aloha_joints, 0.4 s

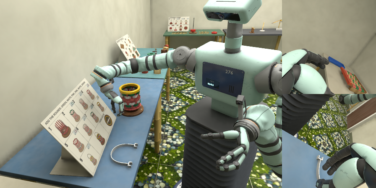R joints 44 70 -25 93 143 -108 -43, 464 -321 145, 10 -4 -99, -23 97 -7, 19, tips 13 24 104, 18 55 105, 3 55 105. L joints 22 18 -5 142 19 -87 130, 503 199 294, 81 -57 -15, -58 -81 -3, 81, tips 13 10 103, 18 -89 104, 3 -89 105. Torso joints 232. Base. Camera 856 366 641, -56 -69 -46, -76 64 -5
[0.387, 0.308, -0.079, 2.479, 0.324, -1.510, 2.272, 1.00, 0.013, 0.010, 0.103, 0.018, -0.089, 0.104, 0.003, -0.089, 0.105, 0.773, 1.221, -0.441, 1.626, 2.493, -1.885, -0.754, 0.23, 0.013, 0.024, 0.104, 0.018, 0.055, 0.105, 0.003, 0.055, 0.105, 0.232, 0.000, 0.000, 0.000]

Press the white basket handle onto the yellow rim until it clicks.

[0.386, 0.309, -0.078, 2.480, 0.325, -1.507, 2.271, 1.00, 0.013, 0.010, 0.103, 0.018, -0.089, 0.104, 0.003, -0.089, 0.105, 1.006, 0.941, -0.602, 1.315, 2.439, -2.082, -0.930, 0.23, 0.013, 0.023, 0.105, 0.018, 0.055, 0.105, 0.003, 0.055, 0.104, 0.232, 0.000, 0.000, -0.001]
